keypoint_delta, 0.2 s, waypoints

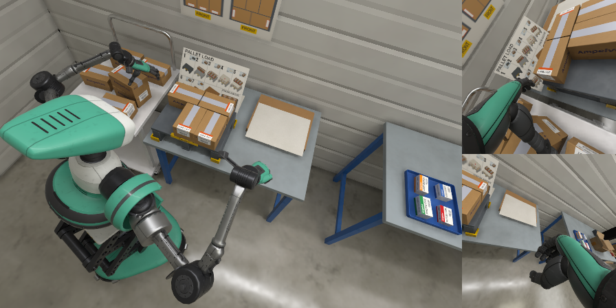R 161 796 371, -1 100 0, 70 0 71, 30, tips 15 24 125, 21 70 125, 4 70 125, -12 70 122, -28 72 109. L -359 939 975, -11 99 -1, -86 -10 -51, 96, tips 15 29 114, 21 -122 114, 4 -123 115, -13 -123 111, -29 -119 90. Base. Camera 1160, 9 85 51, 99 -11 0

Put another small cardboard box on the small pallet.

R500500500497500497503500503t500500501i500500500m500499500r500500500l500500500 L452499530509502487495500509t500500500i500500500m499501500r500500500l500500501 B500500500
